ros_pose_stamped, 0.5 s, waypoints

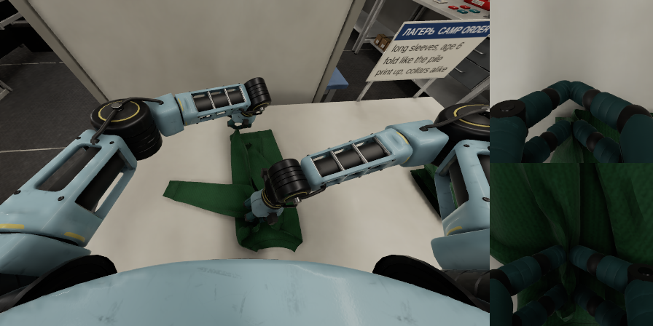R 260 -38 27, -2 21 -98, 10 -97 -21, 0, tips 19 -10 129, 19 6 128, -19 7 128, -19 -9 129. L 609 31 65, 43 28 -86, 16 -96 -24, 0, tips 19 4 131, 19 -5 132, -19 -7 130, -19 8 130. Base. Head 0 57. Camera 124 -1 528, 54 0 -84, 0 -100 0
right_pose: {position: {x: 0.2598, y: -0.0382, z: 0.0267}, orientation: {x: -0.993, y: -0.051, z: 0.004, w: 0.107}}
right_gripper: {position: 0.0000}
right_thumb: {thumb_x: 0.0186, thumb_y: -0.0100, thumb_z: 0.1287}
right_index: {index_x: 0.0186, index_y: 0.0058, index_z: 0.1277}
right_middle: {middle_x: -0.0186, middle_y: 0.0071, middle_z: 0.1282}
right_ring: {ring_x: -0.0186, ring_y: -0.0085, ring_z: 0.1286}
left_pose: {position: {x: 0.6091, y: 0.0306, z: 0.0655}, orientation: {x: -0.962, y: -0.050, z: -0.231, w: 0.135}}
left_gripper: {position: 0.0000}
left_thumb: {thumb_x: 0.0185, thumb_y: 0.0037, thumb_z: 0.1307}
left_index: {index_x: 0.0186, index_y: -0.0054, index_z: 0.1323}
left_middle: {middle_x: -0.0186, middle_y: -0.0067, middle_z: 0.1299}
left_ring: {ring_x: -0.0186, ring_y: 0.0080, ring_z: 0.1298}
base: {forward: 0.0000, left: 0.0000, turn_left: 0.000}
head: {pan: 0.000, tilt: 1.000}

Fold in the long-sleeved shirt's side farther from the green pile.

right_pose: {position: {x: 0.2597, y: -0.0386, z: 0.0267}, orientation: {x: -0.993, y: -0.050, z: 0.005, w: 0.102}}
right_gripper: {position: 0.0004}
right_thumb: {thumb_x: 0.0187, thumb_y: 0.0090, thumb_z: 0.1186}
right_index: {index_x: 0.0186, index_y: -0.0209, index_z: 0.1098}
right_middle: {middle_x: -0.0186, middle_y: -0.0205, middle_z: 0.1101}
right_ring: {ring_x: -0.0186, ring_y: 0.0207, ring_z: 0.1094}
left_pose: {position: {x: 0.6111, y: 0.0036, z: 0.0497}, orientation: {x: -0.944, y: -0.047, z: -0.249, w: 0.212}}
left_thumb: {thumb_x: 0.0185, thumb_y: -0.0210, thumb_z: 0.1149}
left_index: {index_x: 0.0186, index_y: 0.0328, index_z: 0.1028}
left_middle: {middle_x: -0.0186, middle_y: 0.0255, middle_z: 0.1064}
left_ring: {ring_x: -0.0186, ring_y: -0.0241, ring_z: 0.1073}
base: {forward: 0.0001, left: 0.0002, turn_left: 0.000}
